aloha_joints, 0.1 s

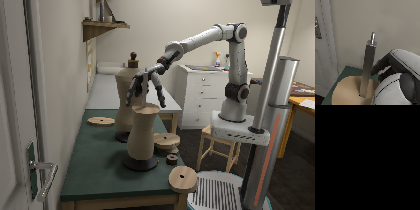R joints -44 11 99 6 29 15, 509 527 287, -15 43 -89, 94 35 1, 94, tips 21 -13 176, 21 141 178, 9 63 92, -14 60 81, -32 58 75. Torso joints 445. Base. Camera 280 1464 608, 17 -93 -32, -97 -21 8
[-0.760, 0.200, 1.723, 0.101, 0.508, 0.261, 0.69, 0.021, -0.013, 0.176, 0.021, 0.141, 0.178, 0.009, 0.063, 0.092, -0.014, 0.060, 0.081, -0.032, 0.058, 0.075, 0.445, 0.000, 0.000, 0.000]

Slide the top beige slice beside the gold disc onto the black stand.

[-0.763, 0.151, 1.754, -0.112, 0.527, 0.523, 0.72, 0.022, -0.016, 0.175, 0.022, 0.148, 0.176, 0.009, 0.063, 0.101, -0.014, 0.058, 0.088, -0.031, 0.056, 0.083, 0.445, 0.000, 0.000, 0.000]
